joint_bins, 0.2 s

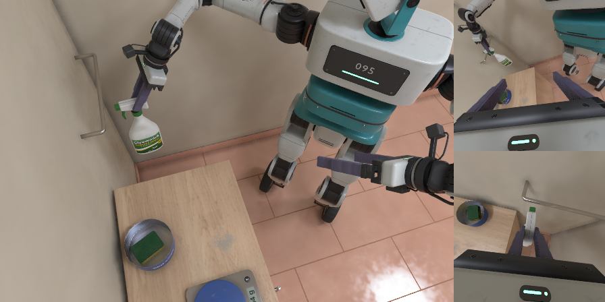R joints 84 96 -74 110 -111 82 54, 431 -580 313, 39 -33 -86, -64 -77 0, 24. L joints 71 36 -42 101 116 -92 109, 396 38 424, -22 -73 -65, -70 58 -42, 128. Torso joints 383. Camera 865 -33 1089, -46 -24 -86, -47 88 1

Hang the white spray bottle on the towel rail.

128 143 132 118 134 124 110 0 128 128 128 128 128 128 128 255 128
